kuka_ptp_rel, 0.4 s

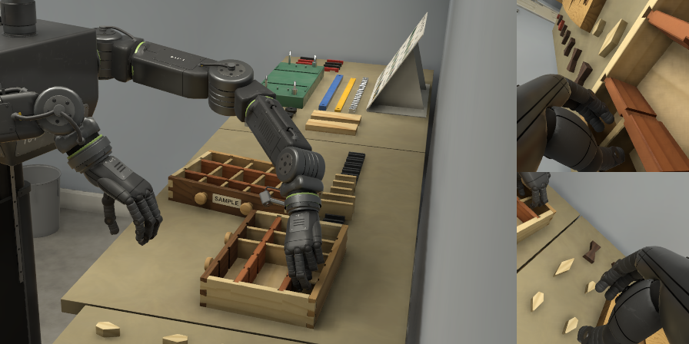R joints 104 68 -94 114 78 -64 34, 523 -255 217, 0 1 -100, 96 27 0, 39, tips 13 14 104, 18 65 106, 3 65 105, -10 65 103, -23 67 91. L joints 85 14 -104 52 116 -35 -56, 685 18 54, 31 3 -95, -25 97 -5, 25, tips 12 -20 105, 20 -58 106, 5 -58 105, -8 -34 51, -18 -34 46. Torso joints 729. Base. Camera 1162 -1037 720, -45 81 -38, 87 50 4

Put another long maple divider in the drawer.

R: PTP_REL {A1 0.02, A2 -0.07, A3 0.01, A4 0.01, A5 -0.03, A6 -0.05, A7 0.07}
L: PTP_REL {A1 5.77, A2 7.41, A3 0.38, A4 9.30, A5 -1.30, A6 -3.01, A7 3.82}
L: GRIP(27.7)
L: SET_ring({ring_x 0.1, ring_y -0.1, ring_z 1.6})
